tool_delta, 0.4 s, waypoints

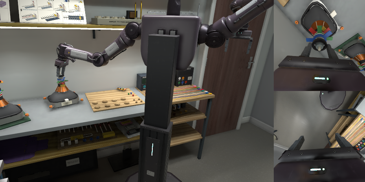R 616 155 1145, 0 100 0, -84 0 55, 110. L -586 414 1401, -25 97 5, -22 0 -98, 53. Base. Camera 661, 1 36 93, 100 -3 0

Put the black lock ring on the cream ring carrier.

R500500500 L503501511501498500490 B500500500
